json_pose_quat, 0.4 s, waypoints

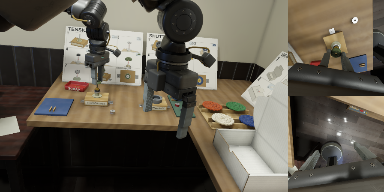R 565 -238 217, 0 0 -100, 0 -100 0, 110. L 639 285 105, 0 0 -100, -86 -51 0, 33. Camera 268 -554 462, 55 73 -41, 82 -56 10
{"right": {"position": [0.565, -0.238, 0.217], "rotation": [0.000, -1.000, 0.000, 0.000], "gripper": 0.110}, "left": {"position": [0.639, 0.285, 0.105], "rotation": [0.002, -0.868, 0.496, 0.001], "gripper": 0.033}}

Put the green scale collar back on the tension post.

{"left": {"position": [0.639, 0.285, 0.102], "gripper": 0.025}}
